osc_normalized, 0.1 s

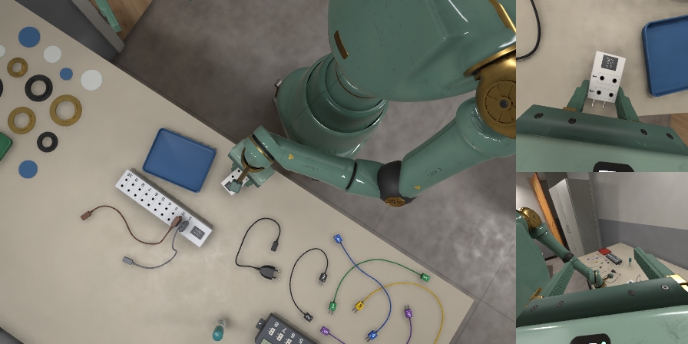R 474 -86 472, -12 99 -7, 99 13 11, 110. L 440 163 22, 32 11 -94, 37 -93 1, 46. Camera 432 246 994, -3 -8 -100, -93 36 0

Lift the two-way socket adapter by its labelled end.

[0.000, 0.000, 0.000, 0.000, 0.000, 0.000, -1.00, 0.000, 0.000, 0.000, 0.000, 0.000, 0.000, 0.90]
